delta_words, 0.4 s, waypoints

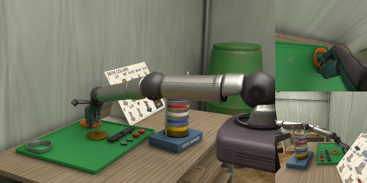R -233 526 1548, -6 98 18, -34 -19 92, 3, tips 15 36 124, 21 54 125, 4 53 125, -13 51 122, -28 53 109. Base. Camera 551, 0 23 97, 100 0 0

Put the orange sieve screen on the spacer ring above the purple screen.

R up 13 away 1 close 2t501512497i499493498m500498499r500498499l501497500 B500500500
